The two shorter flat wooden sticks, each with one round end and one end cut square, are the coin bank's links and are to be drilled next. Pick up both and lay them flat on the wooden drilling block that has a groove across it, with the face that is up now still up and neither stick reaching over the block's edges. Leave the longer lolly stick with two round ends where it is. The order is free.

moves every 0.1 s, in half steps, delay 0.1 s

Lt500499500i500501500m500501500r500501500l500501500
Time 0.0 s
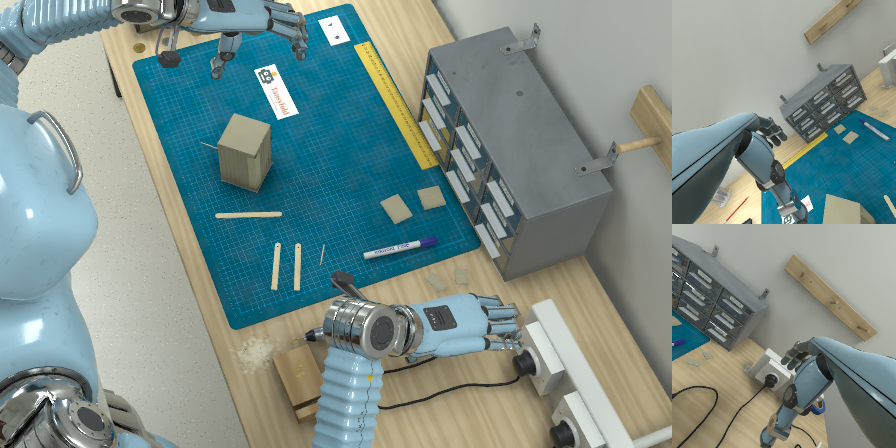C559 R548818394500600500593500536108t516523626i525655627m507655627r489656622l472656603e495808316 L477799502500600500407500464108t516477626i525345627m507345627r489344622l472344603e377791499

L500502496t500492502i500512500m500512500r500512500l500507503
L502508489500502500500t500490502i500512500l500511503
L506514483500504500500t500490500i500512500m500512500r500512500l500514501
L507518480500504500500t500488500i500512500m500512500r500512500l500512500
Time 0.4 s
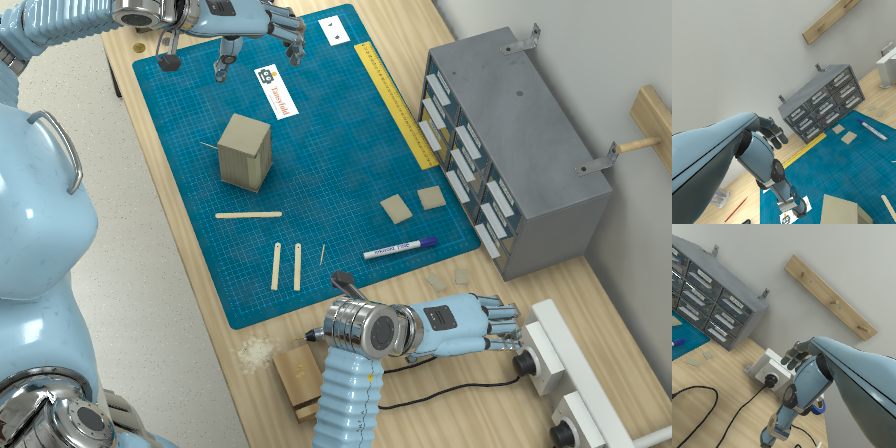C559 R548818395500600500593500536108t516523626i525655627m507655627r489656622l472656603e495808316 L478800500500600500406500465094t516467628i525357627m506357627r489357622l472357607e377792499

L509520473500504500500t500490499i500512500m500512500r500512500l500511499
L510526466500506500500t500492499i500512500m500512500r500512500l500511500
L512530463500508500500t500493499i500512500m500512500r500512500l500512500
L513532461500508500500t500491500i500512500m500512500r500512500l500512500
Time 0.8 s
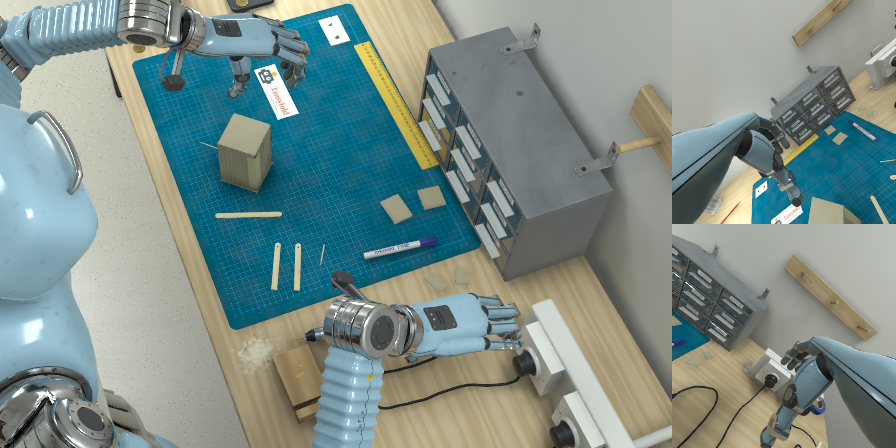C559 R548818395500600500593500536108t516523626i525655627m507655627r489656622l472656603e495808316 L480806493500600500405500469068t516457628i525373627m506373627r489373622l472373606e378795498

L513532461499508498500t500489500i500512500m500512500r500512500l500512500
L513532461500508500500t500488500i500512500m500512500r500512500l500512500
L512534459500508500500t500488499i500512500m500512500r500512500l500512500
L513534461500506500500t500488499i500512500m500512500r500512500l500505500
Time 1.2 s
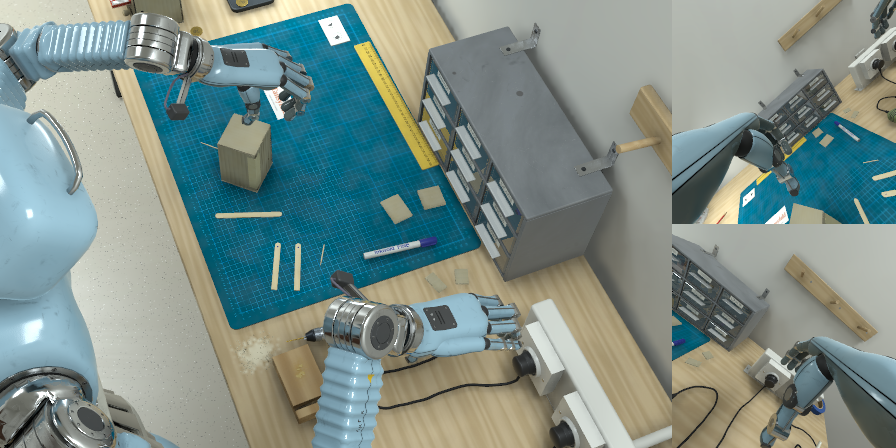C559 R548818395500600500593500536108t516523626i525655627m507655627r489656622l472656603e495808316 L482812486500600501403500474042t516446628i525387627m506387627r489386622l472387606e380797497

L513534461500506500500t500489499i500505500m500505500r500505500l500505500
L511536461499508498500t500490501i500504500m500504500r500504500
L512538463497508499500t500489499l500502500
L510540466498508501500t500493499i500505499m500504499
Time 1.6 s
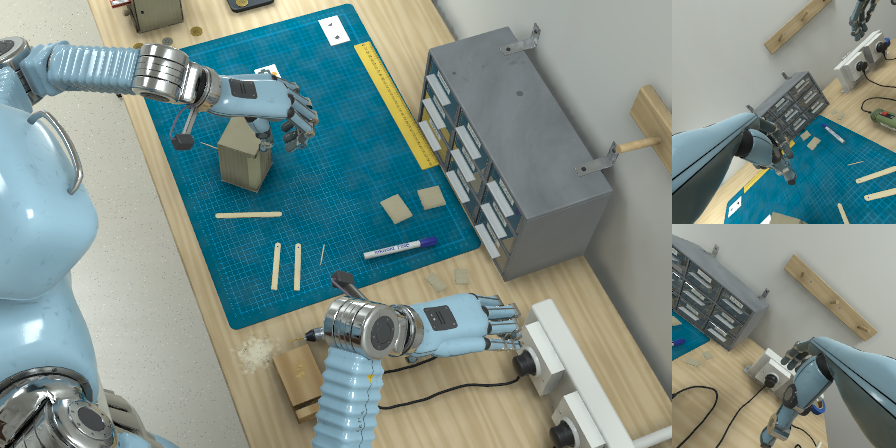C559 R548818395500600500593500536108t516523626i525655627m507655627r489656622l472656603e495808316 L486821476500600500402500480016t516428628i525396627m506396627r489396622l472393606e383804495

L510540466500508500500t500502500i500501500m500501500
L510540466500508500500t500500499
L511540468500508500500
L510540470500508500500i500499500
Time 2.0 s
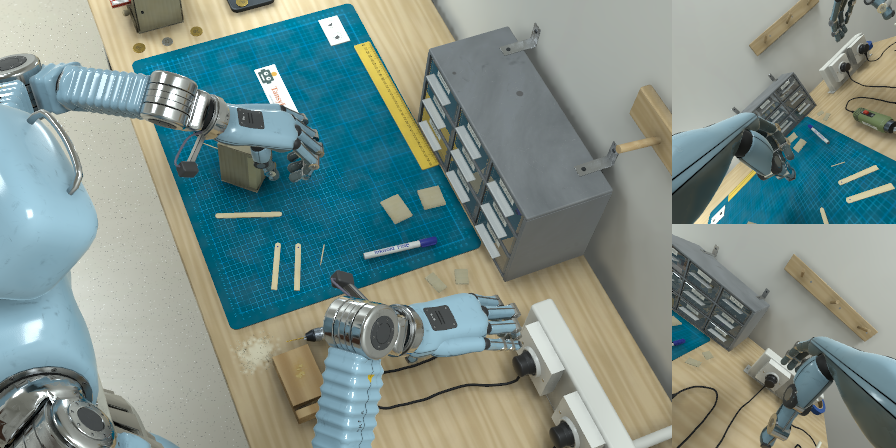C559 R548818394500600500593500536108t516523626i525655627m507655627r489656622l472656603e495808316 L488830469500600500401500486012t516426626i525398627m506397627r489396622l472393606e385809492

L510542470500508500500t500499500
L509542469499508498500
L509544469499506498500
L508544471500506500500
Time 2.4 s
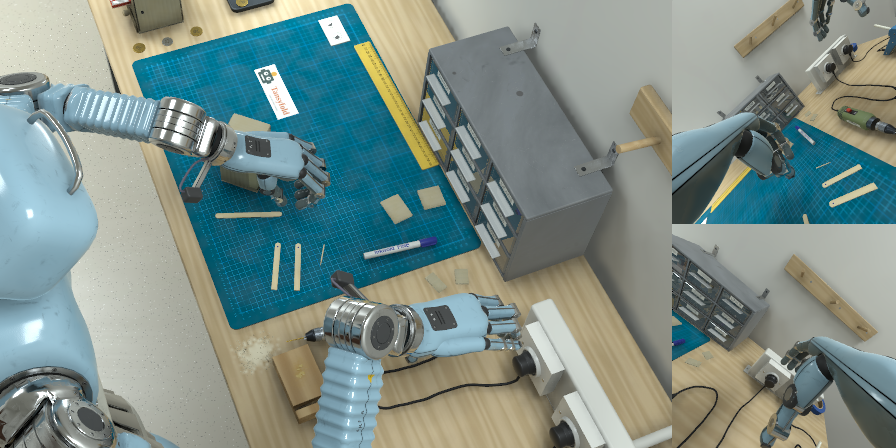C559 R548818395500600500593500536108t516523626i525655627m507655627r489656622l472656603e495808316 L491840462500600500400500491012t516425626i525397627m506397627r489396622l472393606e386816489

L509544473500508500500
L509544473500508500500
L507540474500506500500
L506534476500504500500
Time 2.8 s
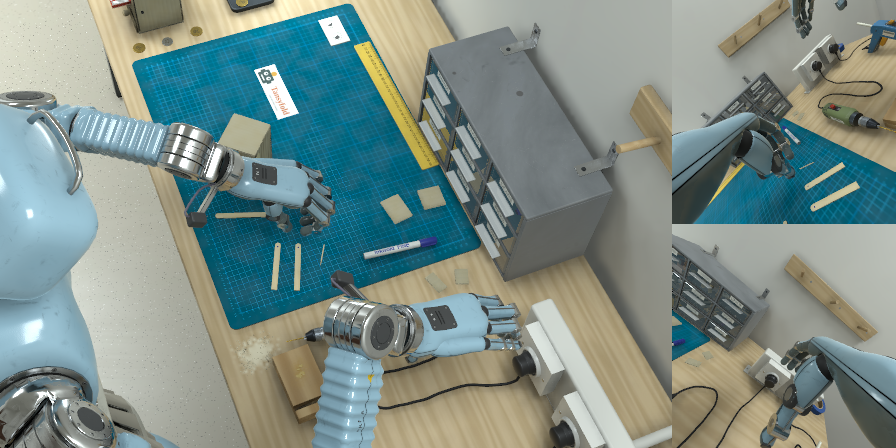C559 R548818395500600500593500536108t516523626i525655627m507655627r489656622l472656603e495808316 L492849457500600500400500497012t516425626i525397627m506397627r489396622l472393606e387821485

L505530481
L504524483
L504518488
L503514490
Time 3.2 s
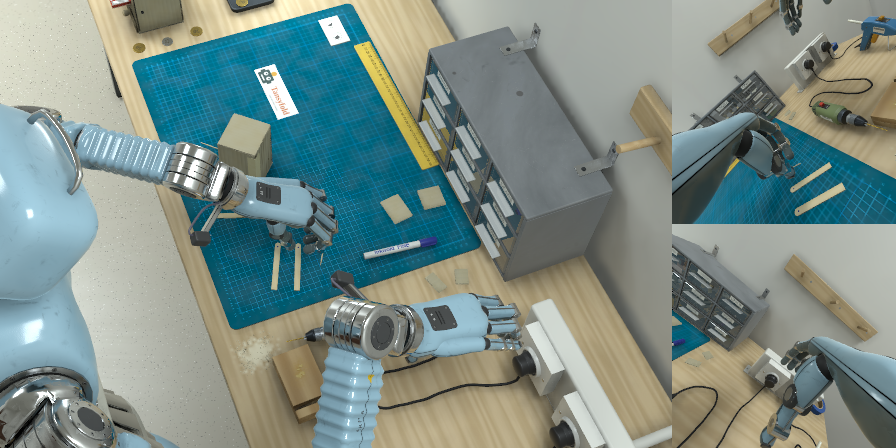C559 R548818394500600500593500536108t516523626i525655627m507655627r489656622l472656603e495808316 L494855453500600500400500497012t516425626i525397627m506397627r489396622l472393606e388824482

L502510493
hold
hold
L500502500
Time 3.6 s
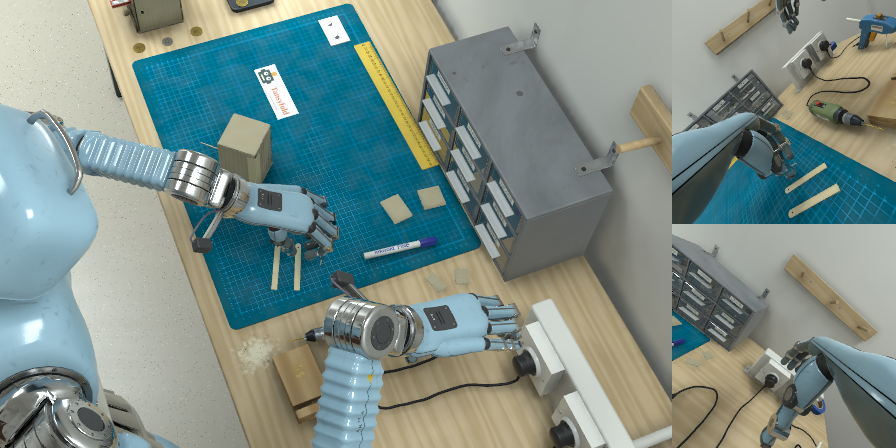C559 R548818394500600500593500536108t516523626i525655627m507655627r489656622l472656603e495808316 L494856452500600500400500497012t516425626i525397627m506397627r489396622l472393606e388825481

L500516500
L500532500
L500540500
L499540498
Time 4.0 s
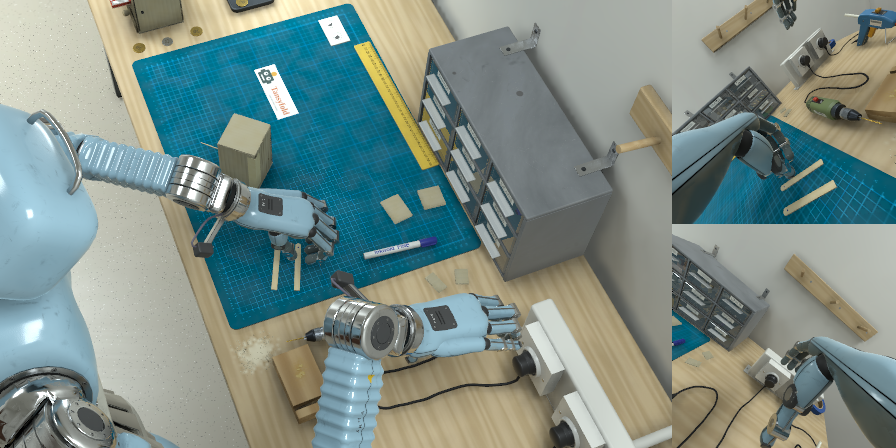C559 R548818394500600500593500536108t516523626i525655627m507655627r489656622l472656603e495808316 L494862452499600500400499498012t516425626i525397627m506397627r489396622l472393606e387827479

L499532498
L500522500
L500512500
L498508501500500500500
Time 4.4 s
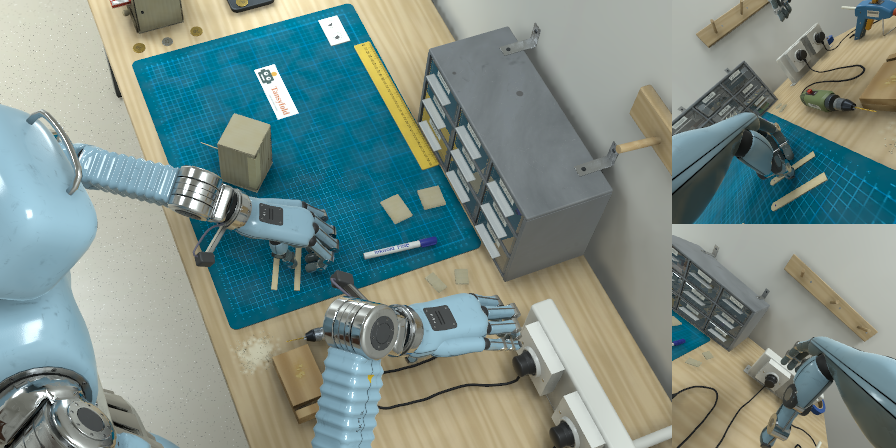C559 R548818394500600500593500536108t516523626i525655627m507655627r489656622l472656603e495808316 L494866452500600500400500497012t516425626i525397627m506397627r489396622l472393606e386828477

hold
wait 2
L498506501t500497500i500505500m500505500r500505500l500505500
Lt500495500
Li500505500m500505500r500505500l500505500
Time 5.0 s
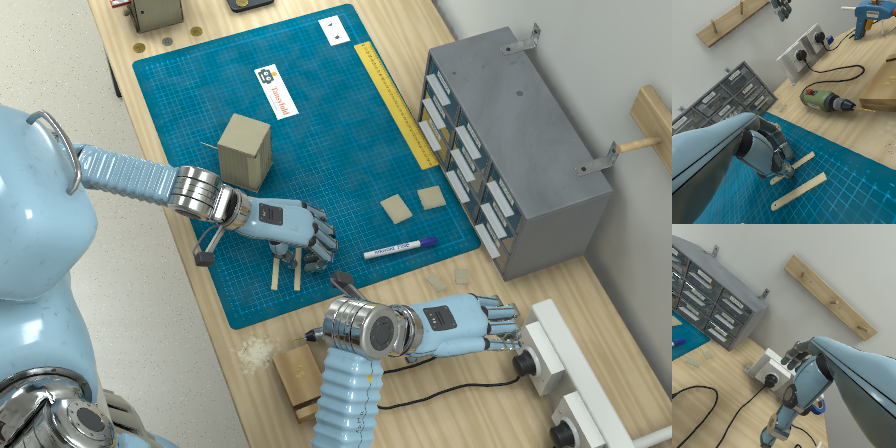C559 R548818394500600500593500536108t516523626i525655627m507655627r489656622l472656603e495808316 L494866452500600500400500498007t516424627i525401627m506401627r489400622l472397606e386828477

Lt500499499i500505500m500505500r500505500l500505500
L501506502t500496499i500505500m500505500r500505500l500505500
Lt500495499i499500500m500499500
Lt501491497i499500499m500499499r500503500l501504500
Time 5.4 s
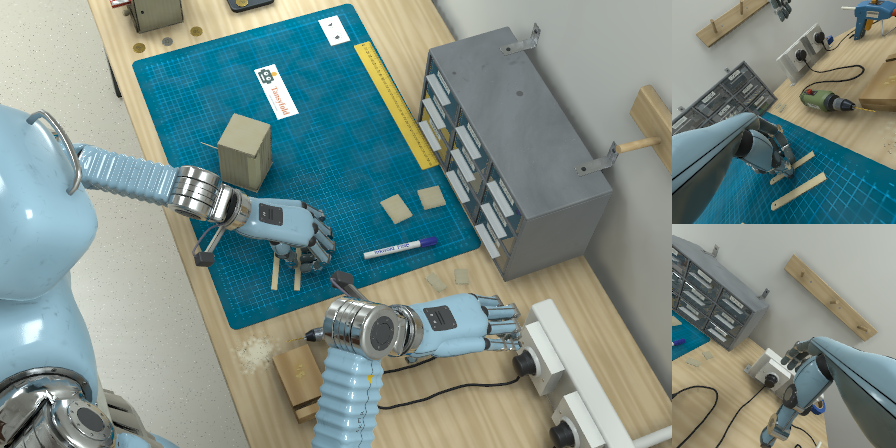C559 R548818394500600500593500536108t516523626i525655627m507655627r489656622l472656603e495808316 L494866452500600500400500498001t516422627i525406627m506405627r489406622l472403606e386828477

Lt501489496i499502499m500500499
Lt501491497i500504499m500502499r500499500l501500500
Lr500502500l500501500
hold
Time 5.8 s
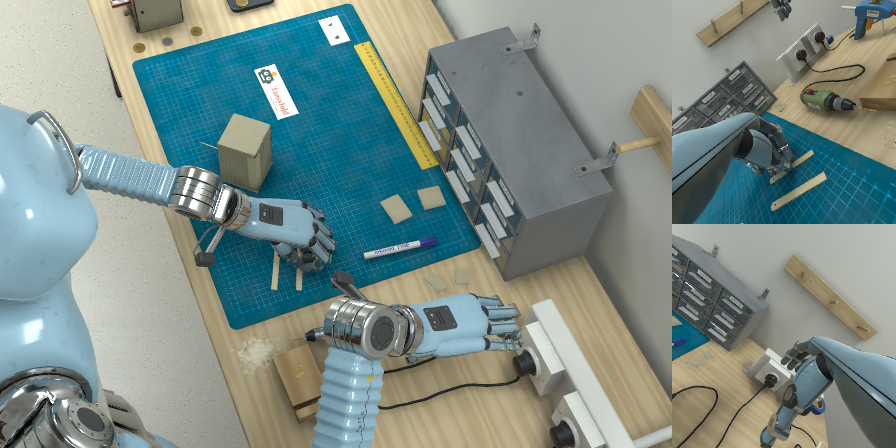C559 R548818394500600500593500536108t516523626i525655627m507655627r489656622l472656603e495808316 L494867452500600500400500498000t516416625i525405627m507404627r489407622l473405606e386828477

Lr500502500
hold
hold
L498496501
L498488501
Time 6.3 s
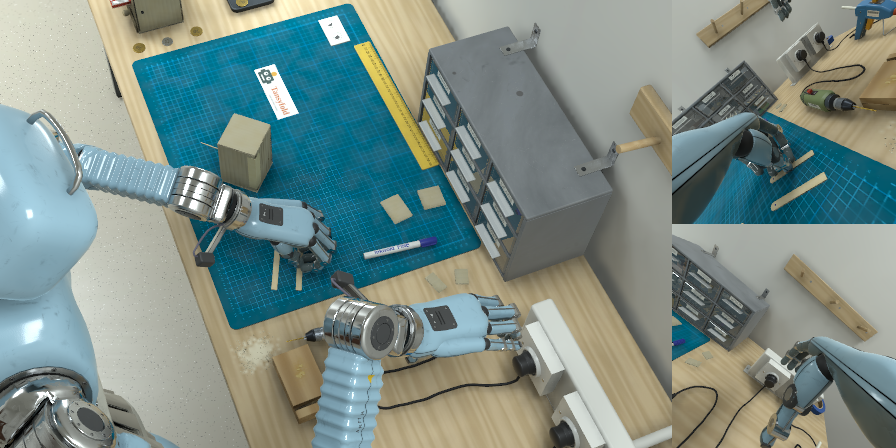C559 R548818394500600500593500536108t516523626i525655627m507655627r489656622l472656603e495808316 L494867452500600500400500497000t516416625i525405627m507403627r489409622l473406607e386828477

L500476500
L500468500
L500464500
L499468498
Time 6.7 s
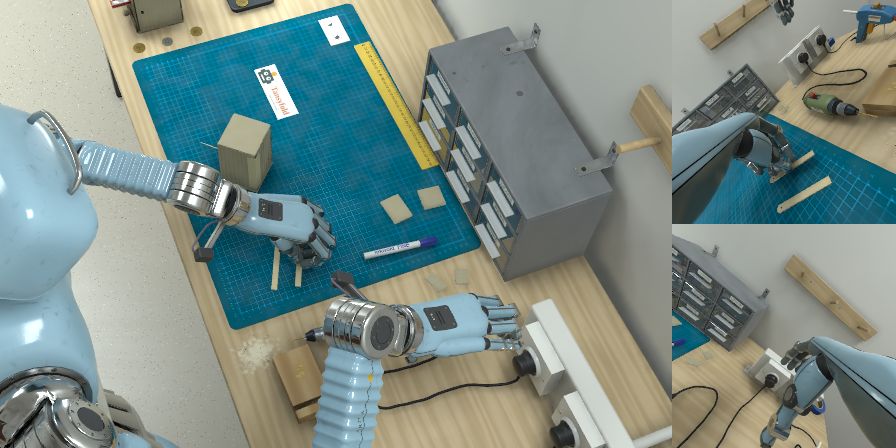C559 R548818395500600500593500536108t516523626i525655627m507655627r489656622l472656603e495808316 L494861452500600500400500497000t516415625i525405627m507403627r489409622l473406607e387827479

L499480498
hold
hold
hold
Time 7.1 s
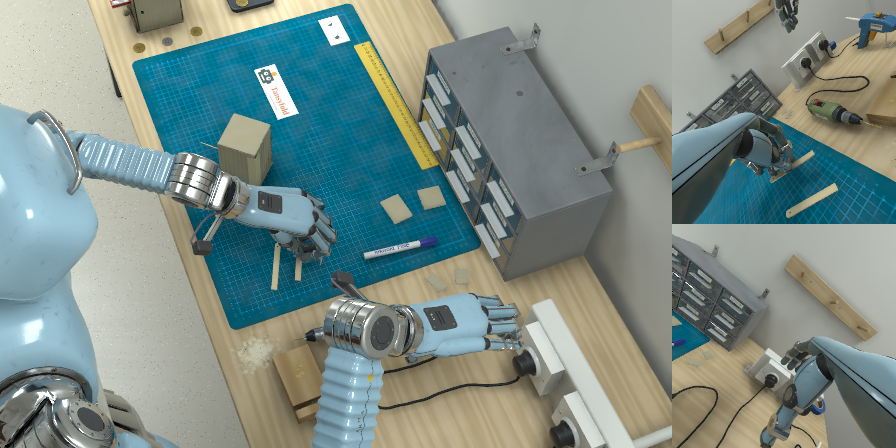C559 R548818395500600500593500536108t516523626i525655627m507655627r489656622l472656603e495808316 L494858452500600500400500497000t516415625i525405627m507403627r489409622l473406607e387826480

L500484489500496500500
L499468475501490502500
L500460451499486503500
L500462429499482503500
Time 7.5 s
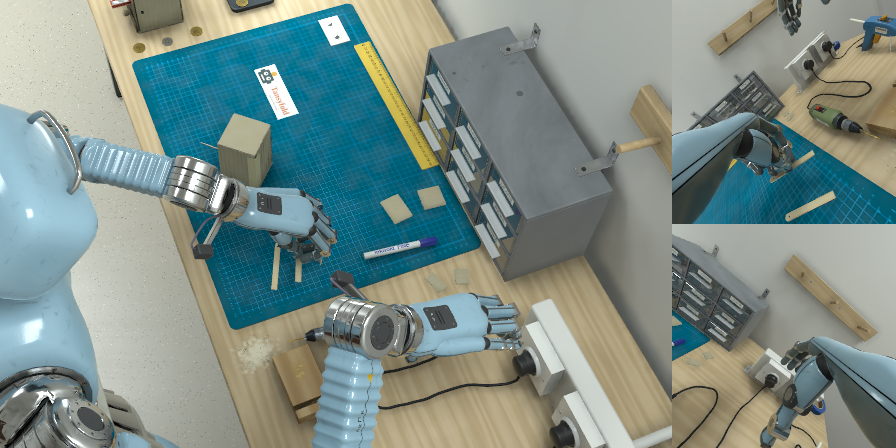C559 R548818395500600500593500536108t516523626i525655627m507655627r489656622l472656603e495808316 L494852446499600500400499491000t516415625i525405627m507403627r489409622l473406607e392829477

L499474415500478504500
L498484406500478504500
L498492400500478504500
L498496400500478504500
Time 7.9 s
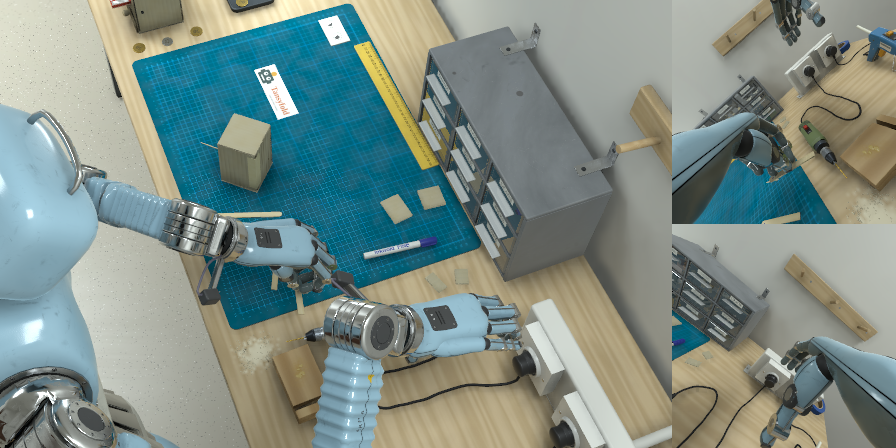C559 R548818394500600500593500536108t516523626i525655627m507655627r489656622l472656603e495808316 L494849430497600499403497477000t516415625i525405627m507403627r489409622l473406607e404837466

L498500400500478504500
L498506402500478504500
L498516413499480503500e543508417
L499524425499484503500
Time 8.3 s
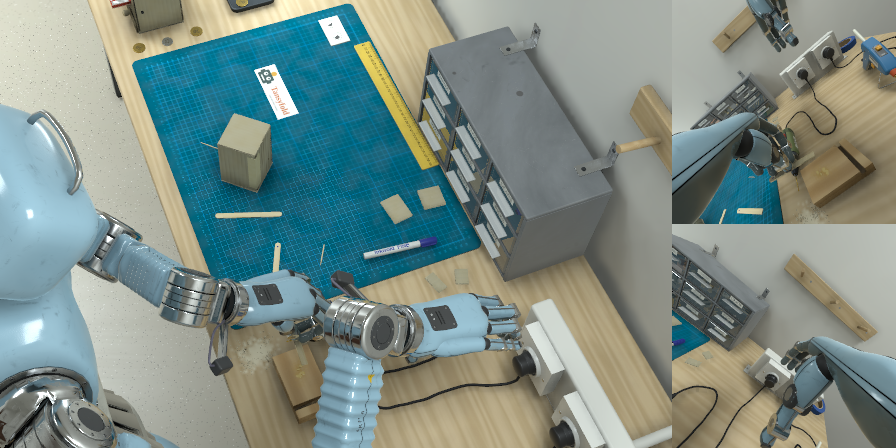C559 R548818394500600500593500536108t516523626i525655627m507655627r489656622l472656603e495808316 L493850407495600497409494458000t516415625i525405627m507403627r489409622l473406607e419843441

L499524447
L497520465
L498512484
hold
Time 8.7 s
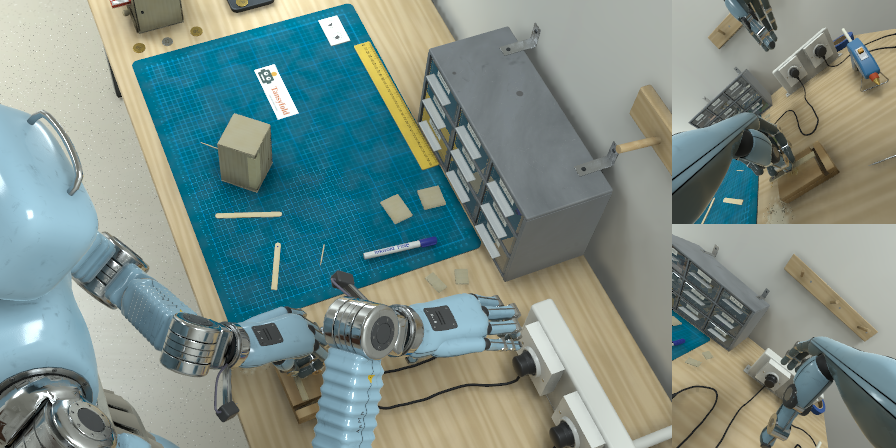C559 R548818394500600500593500536108t516523626i525655627m507655627r489656622l472656603e495808316 L493854398494600497411493455000t516415625i525405627m507403627r489409622l473406607e420844434

hold
L500500500
L500502500
L499516498
L499530498
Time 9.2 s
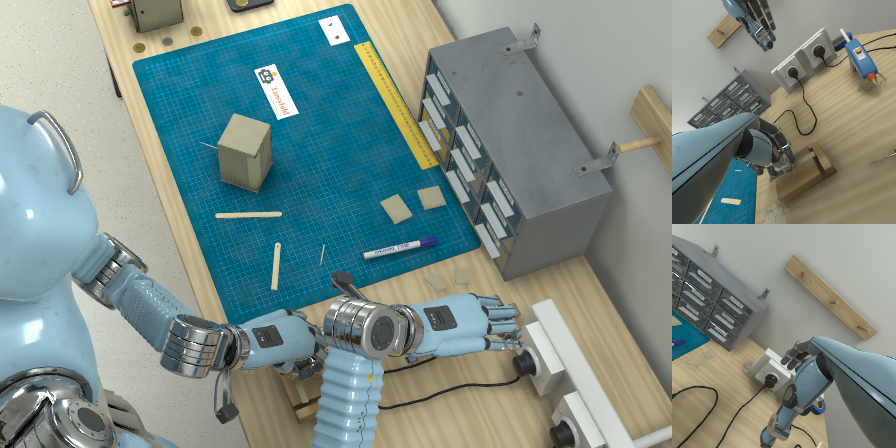C559 R548818394500600500593500536108t516523626i525655627m507655627r489656622l472656603e495808316 L493856398494600497411493456000t516415625i525405627m507403627r489409622l473406607e420844434

L497530499
L497522499
L498512501
L500504500
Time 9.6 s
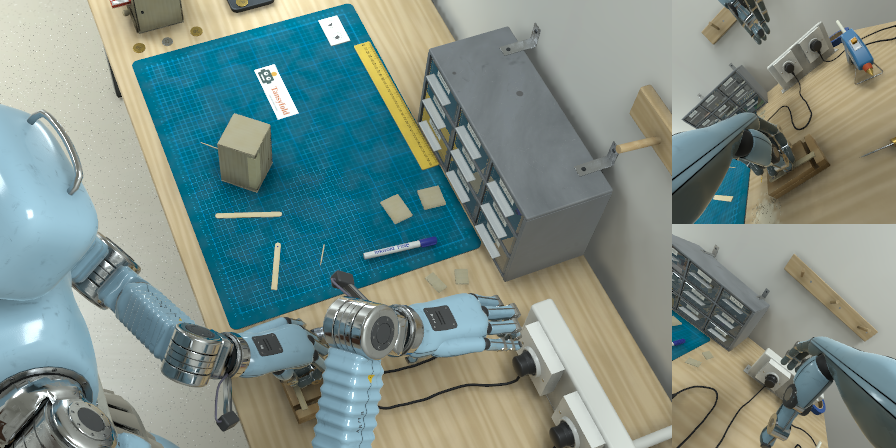C559 R548818394500600500593500536108t516523626i525655627m507655627r489656622l472656603e495808316 L493861398494600497411493456000t516415625i525405627m507403627r489409622l473406607e417845435

Lm500503499
hold
hold
Lt500499499i499500499m500501499r500497500l500497500
Lt500507502i500495500m500497500r500491500l500492500
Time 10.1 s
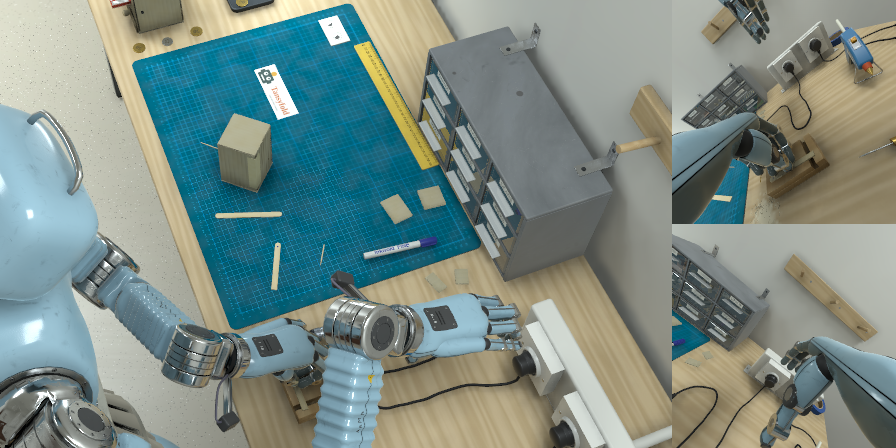C559 R548818394500600500593500536108t516523626i525655627m507655627r489656622l472656603e495808316 L493861398494600497411493456000t516415625i525405627m507403627r489409622l473406607e417845435

Lt500508501i501492500m500494500r500489500l500490500
Lt499511503i500493501r500491500l500491500
Lt500505500
Lt500501499
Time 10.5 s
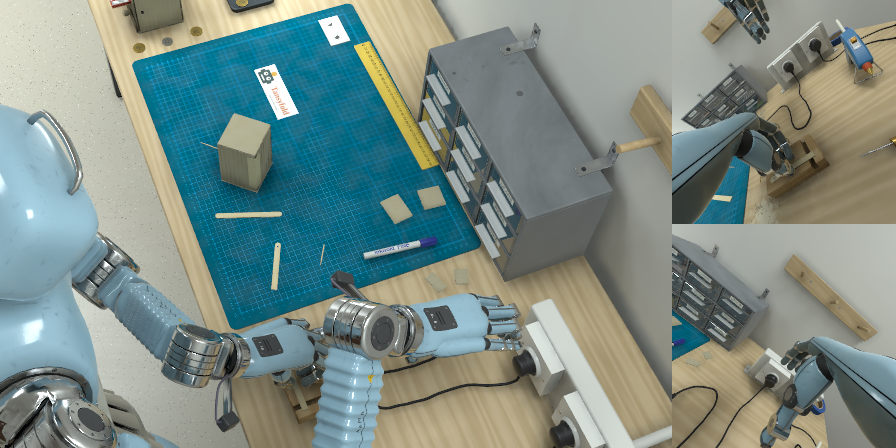C559 R548818394500600500593500536108t516523626i525655627m507655627r489656622l472656603e495808316 L493861398494600497411493456011t516425627i525398627m507398627r489397623l472395607e417845435

Lt500500499i500499500
hold
hold
hold
L500488500
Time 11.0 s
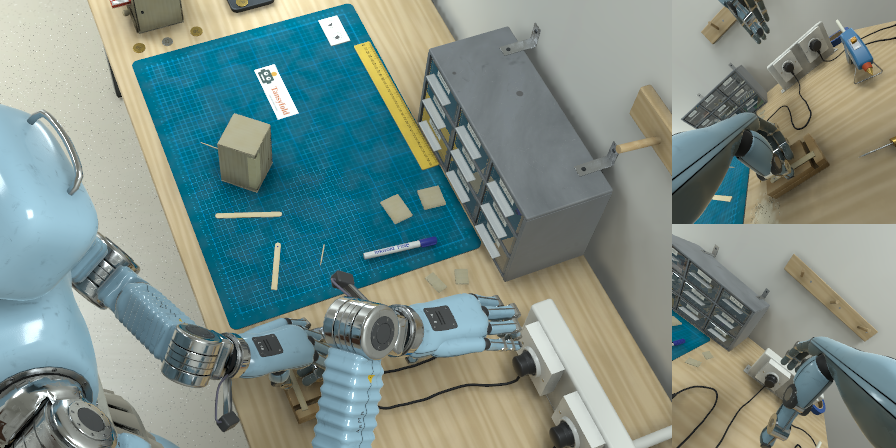C559 R548818394500600500593500536108t516523626i525655627m507655627r489656622l472656603e495808316 L493861398494600497411493456012t516426626i524397627m507397627r489396623l472394607e417845435

L499472503
L498454505500502500500e522492502
L497446514500508500500e525490514
L494456545501516497500e501492547
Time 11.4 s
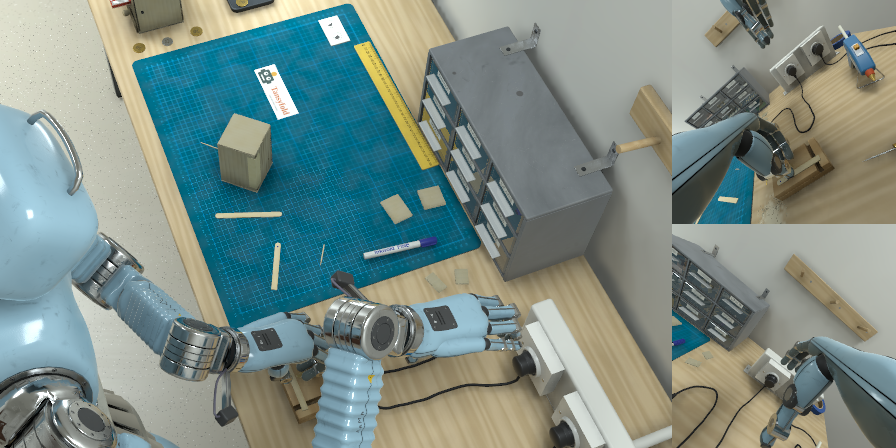C559 R548818394500600500593500536108t516523626i525655627m507655627r489656622l472656603e495808316 L493854398494600497410493457012t516426626i525397627m507397627r489396623l472394607e421843436

L489470577501522497500e472492582
L486486596501524497500e447488600
R498498501 L485496600501524497500e430480607
L484500598501524497500e419470606
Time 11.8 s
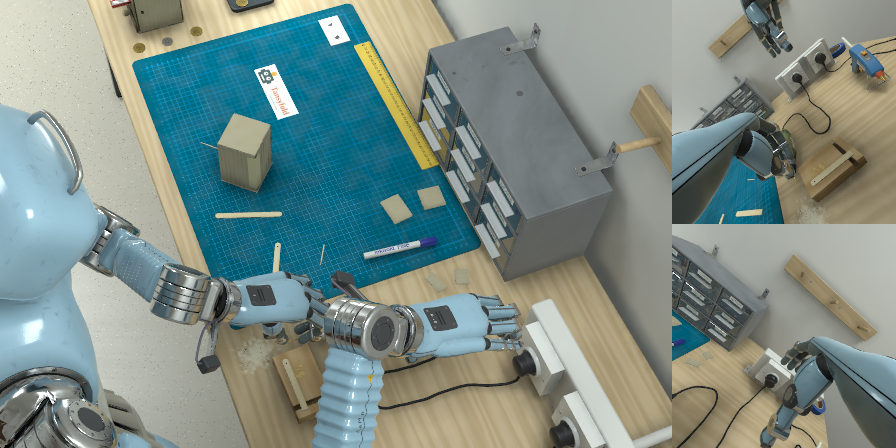C559 R548818395500600500593500536108t516523626i525655627m507655627r489656622l472656603e495808316 L491849415495600499404495472012t516425626i525397627m507397627r489396623l472394607e410840456

L484500598500524496500e414456604
L484504598500524496500
L486508596500524496500
L486518587500520496500
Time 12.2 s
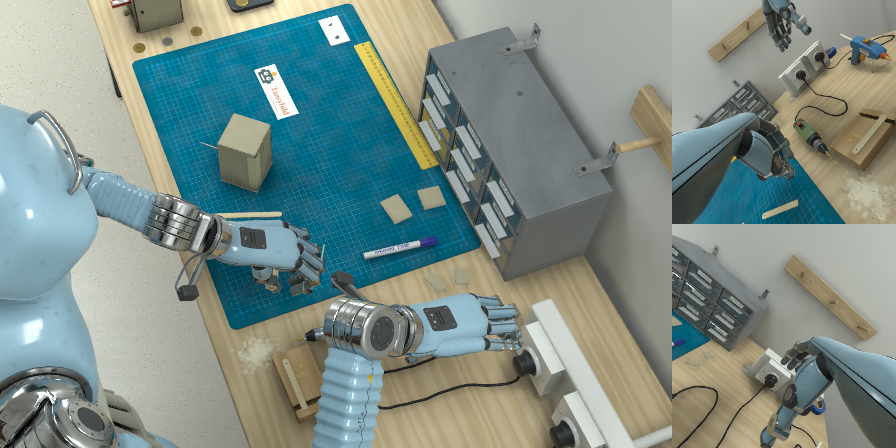C559 R548818394500600500593500536108t516523626i525655627m507655627r489656622l472656603e495808316 L487849437498600500400498491012t516425626i525397627m507397627r489396623l472394607e391829477

L488528573500516496500
L492530552
L494526534500502500500
L496516517500500500500
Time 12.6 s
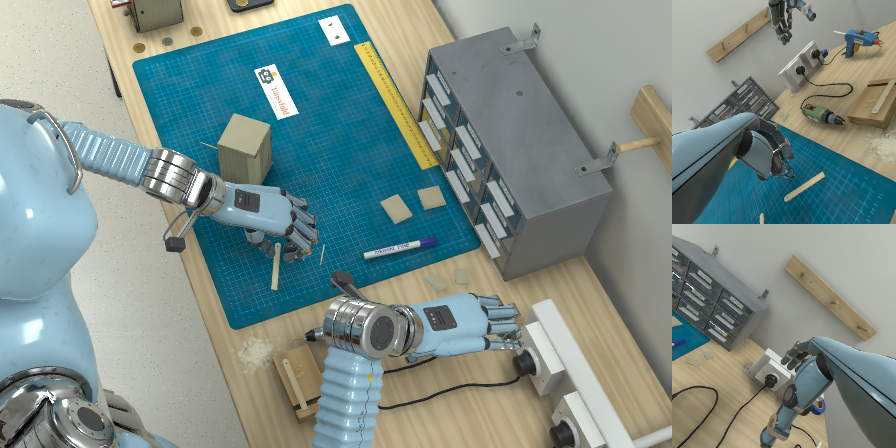C559 R548818395500600500593500536108t516523626i525655627m507655627r489656622l472656603e495808316 L485854451500600500400500502012t516425626i525397627m507397627r489396623l472394607e379820484

hold
L500500500
hold
L500504500
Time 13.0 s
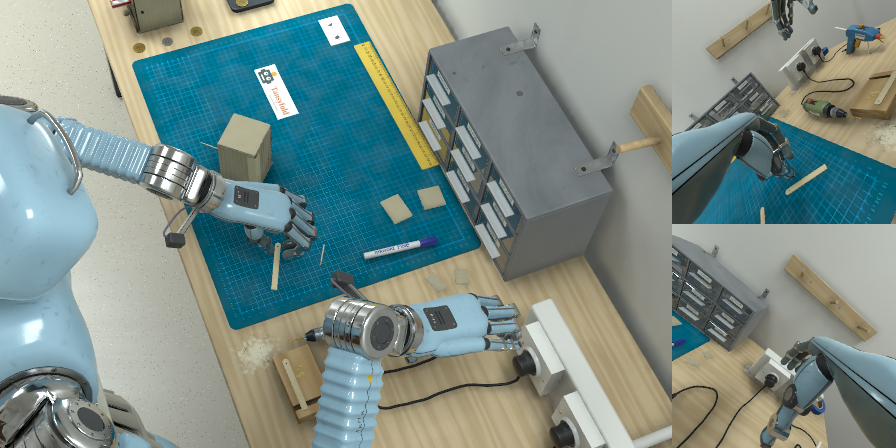C559 R548818394500600500593500536108t516523626i525655627m507655627r489656622l472656603e495808316 L485856452500600500400500502012t516425626i525397627m507397627r489396623l472394607e379820484

L500518500
L499534498
L499540498
L499540498
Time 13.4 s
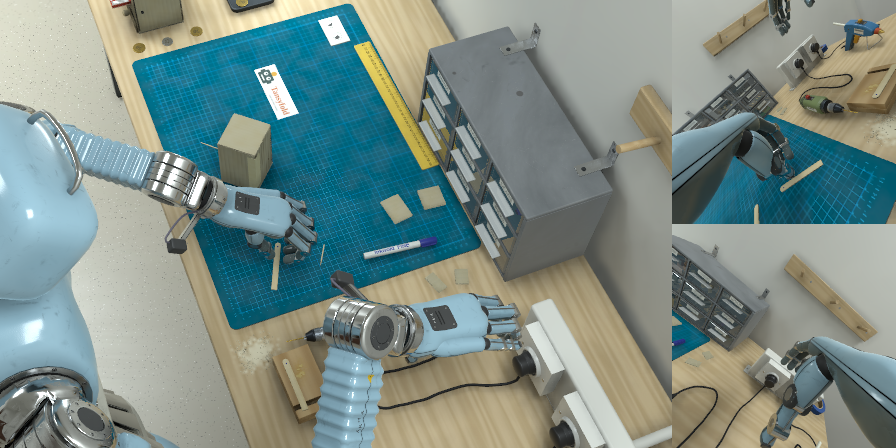C559 R548818394500600500593500536108t516523626i525655627m507655627r489656622l472656603e495808316 L485862452500600500400500502012t516425626i525397627m507397627r489396623l472394607e378822482

L500532500
L500524500
hold
hold
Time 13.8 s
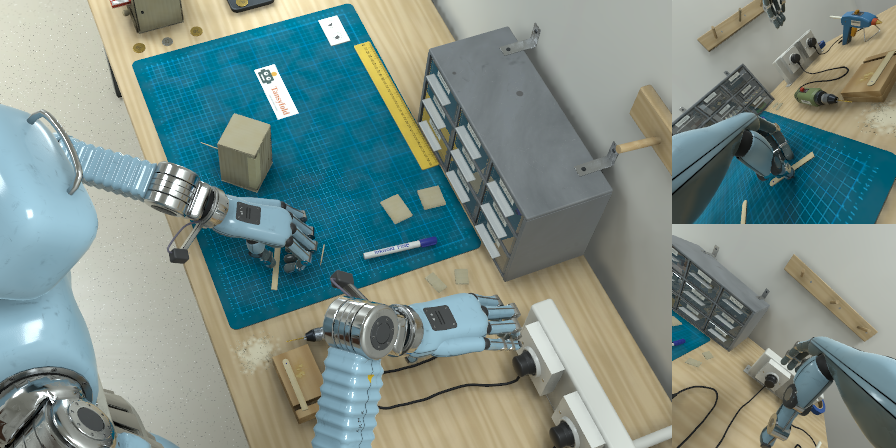C559 R548818394500600500593500536108t516523626i525655627m507655627r489656622l472656603e495808316 L485866452500600500400500501012t516426626i525397627m507397627r489396623l472394607e377824480

hold
Lt501495500i500504500m500505500r500505500l500505500
hold
L498506501i500504500m500505500r500505500l500505500
L500506500t500498500i500504500m500505500r500505500l500505500
Lt500502500i500504500m500505500r500505500l500505500
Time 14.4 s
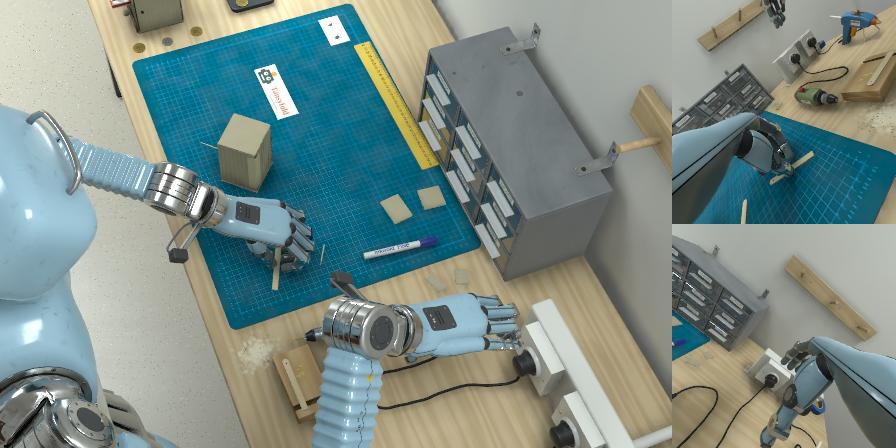C559 R548818394500600500593500536108t516523626i525655627m507655627r489656622l472656603e495808316 L485866452500600500400500501004t516423626i525401627m507403627r489402622l472399607e377824480

Li500504500
Lt500497499i500503500m499500500
Lt500494499m500499500
Lt500498500
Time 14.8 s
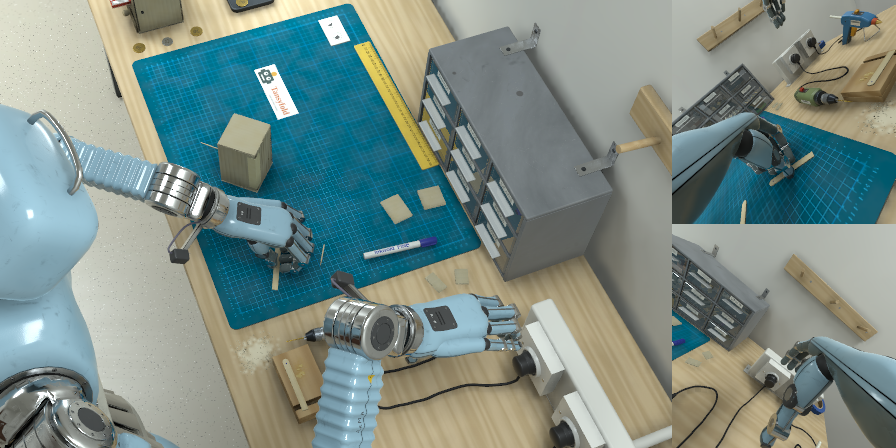C559 R548818394500600500593500536108t516523626i525655627m507655627r489656622l472656603e495808316 L485867452500600500400500502000t516422626i525405627m506406627r489406622l472403607e377824480

Lt500503500
Lt501498499i500499500r500501500l500501500
Lt501496499i500501500m500502500l500500499
Lt500495499
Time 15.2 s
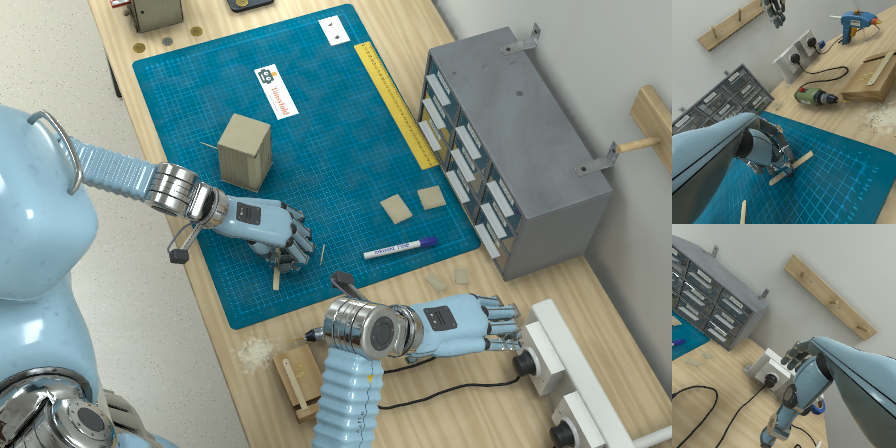C559 R548818394500600500593500536108t516523626i525655627m507655627r489656622l472656603e495808316 L485867452500600500400500502000t516420626i525406627m507405627r489406622l472404607e377824480

Lt501488496i499509499m499507499r500503500l500503500
hold
hold
Li498506498r500501500
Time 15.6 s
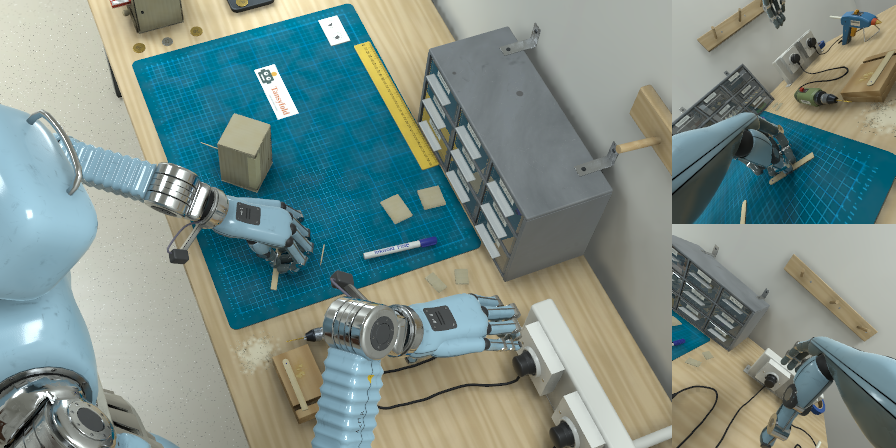C559 R548818394500600500593500536108t516523626i525655627m507655627r489656622l472656603e495808316 L485867452500600500400500501000t516418625i525409627m506406628r489409622l472406606e377824480

Lm500506498
hold
hold
L498498501
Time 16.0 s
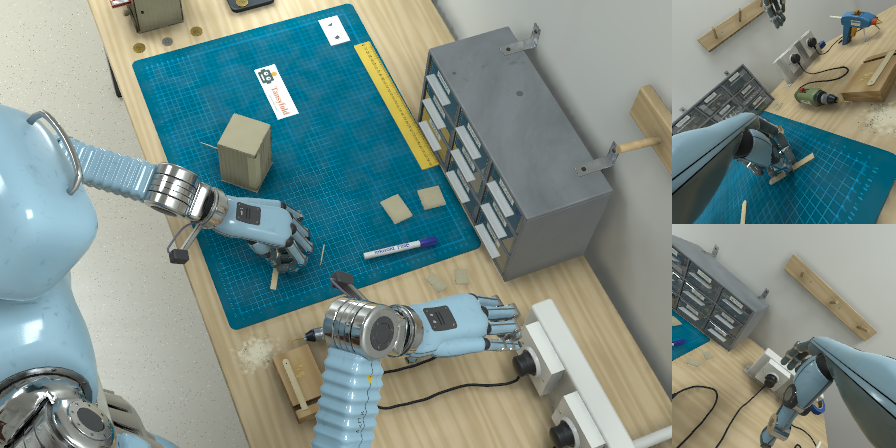C559 R548818394500600500593500536108t516523626i525655627m507655627r489656622l472656603e495808316 L485867452500600500400500501000t516418625i525409627m507406628r489410622l472407606e377824480

L498490501
L500476500
L500468500
L500466500
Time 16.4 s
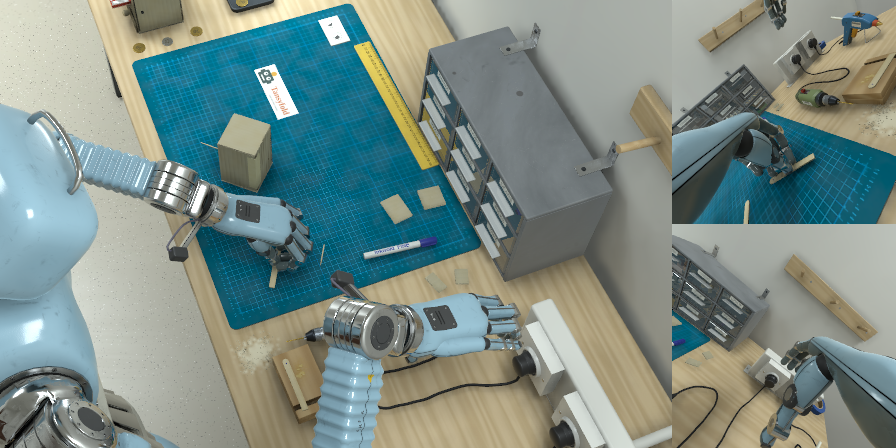C559 R548818394500600500593500536108t516523626i525655627m507655627r489656622l472656603e495808316 L485863452500600500400500501000t516418625i525409627m507406628r489410622l472407606e377823481

L500468500
L500478500
hold
hold
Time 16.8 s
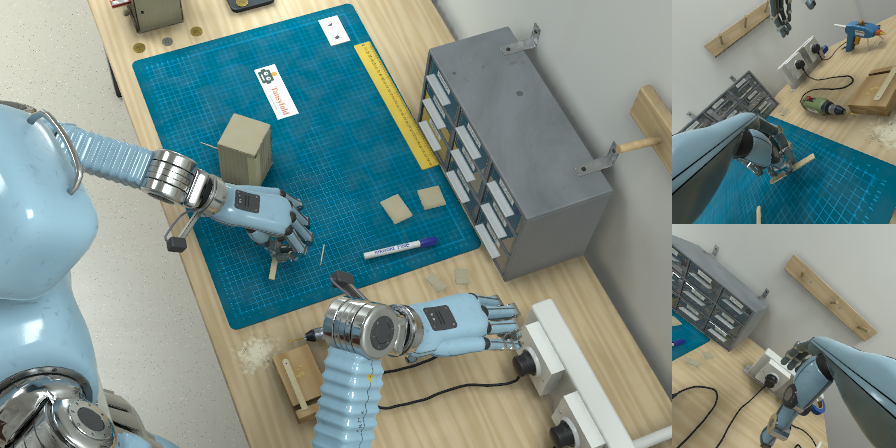C559 R548818394500600500593500536108t516523626i525655627m507655627r489656622l472656603e495808316 L485858452500600500400500501000t516418625i525409627m507406628r489410622l472407606e378821483

hold
L503484490500494500500
L506470476501488502500
L514462452501484502500
